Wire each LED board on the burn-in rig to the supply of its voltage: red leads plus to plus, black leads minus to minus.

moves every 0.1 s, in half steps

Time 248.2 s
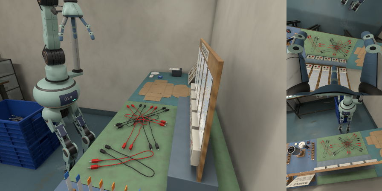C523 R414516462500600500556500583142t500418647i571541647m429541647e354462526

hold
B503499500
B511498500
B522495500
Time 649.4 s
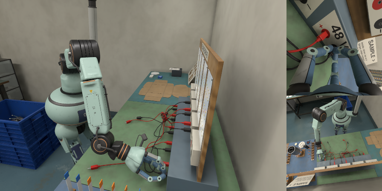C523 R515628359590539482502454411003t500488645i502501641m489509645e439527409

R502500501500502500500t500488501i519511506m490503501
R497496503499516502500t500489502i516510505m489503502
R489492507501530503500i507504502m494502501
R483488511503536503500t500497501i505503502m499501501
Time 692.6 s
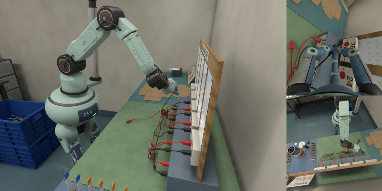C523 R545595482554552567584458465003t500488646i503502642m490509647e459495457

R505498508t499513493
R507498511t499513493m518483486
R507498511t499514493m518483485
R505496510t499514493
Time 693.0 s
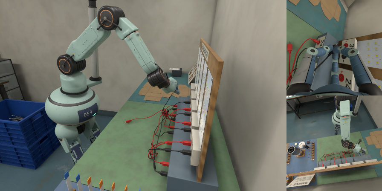C523 R546595484554552567584458465003t500488646i503502642m490509646e460495458

R505496510t499514493
R505498508t499514492
R507498509t499514492
R507498511t499513492i498500499
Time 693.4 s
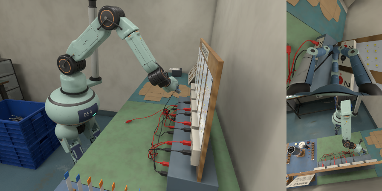C523 R548594486554552567584458465003t500488646i503502642m491509646e460495459

R507496511t499513493
R505496510t499513492
R505496510t499514492i496498498m518482484
R507498509t499515492i495498498m519482484
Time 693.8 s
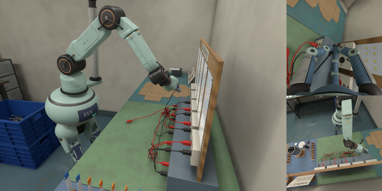C523 R549594488554552567584458465004t500488645i503502642m491509646e460494460

R507498509t499515492m519481484
R507498509t499516491i494497497m520481483
R507496511t499516491
R505496510t499516491i495498497
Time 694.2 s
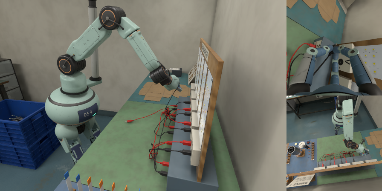C523 R550593490554552567584458465003t500488646i503502642m491509646e461494462

R505496510t499515492m519481484
R507498511t499515492i495498498
R507498511t499515492
R505498510t499515492i496498498
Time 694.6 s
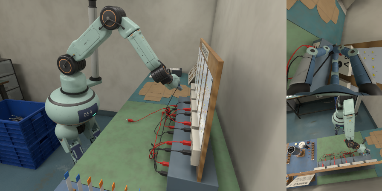C523 R551592492554552567584458465003t500488646i503502642m491509646e461494463

R505496510t498517490i493496496m521480482
R507496511t498519489i491495494m523479480
R507498511t498521487i489494492m525478477
R507498511t498521487
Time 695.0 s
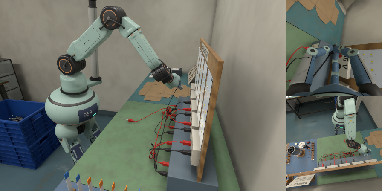C523 R552592494554552567584458465003t500488645i503502642m491509646e461494464

R507496511t498520488
R507496511t498520488
R507498511t498521487m526478476
R507498511t498521487i489493492
